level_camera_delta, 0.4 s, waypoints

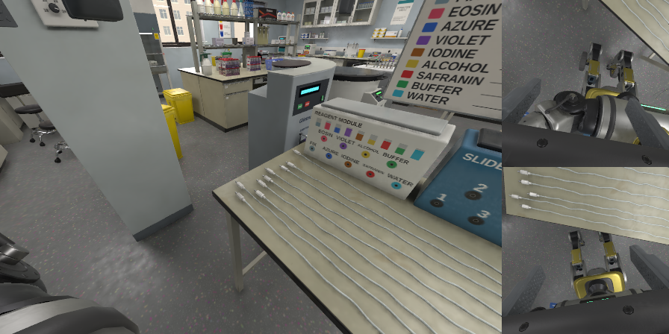R 140 -29 180, 0 100 0, 91 0 -42, 110. L -127 -19 133, 0 100 0, 91 0 -42, 110. Base. Head 25 36. Camera 391, 0 60 80, 100 0 0

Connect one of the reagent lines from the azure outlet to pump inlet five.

R499499498500500500500 L499499498500500500500 B503500471
